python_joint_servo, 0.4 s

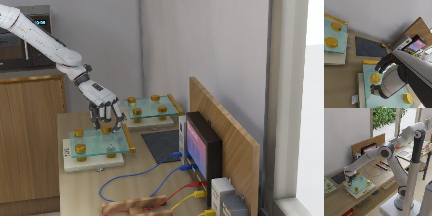R joints -28 23 110 -66 48 89, 625 180 79, 0 -1 -100, 83 -55 0, 56, tips 21 28 176, 33 106 178, 8 105 178, -14 57 94, -30 55 84. Torso joints 510. Base. Camera 554 -1736 829, 14 93 -34, 99 -16 -3
arm.servo_j([-0.491, 0.399, 1.921, -1.159, 0.840, 1.554])
arm.gripper.move(0.056)
arm.move_thumb(0.021, 0.028, 0.176)
arm.move_index(0.033, 0.106, 0.178)
arm.move_middle(0.008, 0.105, 0.178)
arm.move_ring(-0.014, 0.057, 0.094)
arm.move_little(-0.030, 0.055, 0.084)
torso.move(0.510)
base.move(0.000, 0.000, 0.000)

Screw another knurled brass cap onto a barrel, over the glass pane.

arm.servo_j([-0.405, 0.322, 2.037, -1.144, 0.470, 1.352])
arm.gripper.move(0.046)
arm.move_thumb(0.021, 0.033, 0.176)
arm.move_index(0.033, 0.102, 0.178)
arm.move_middle(0.008, 0.099, 0.177)
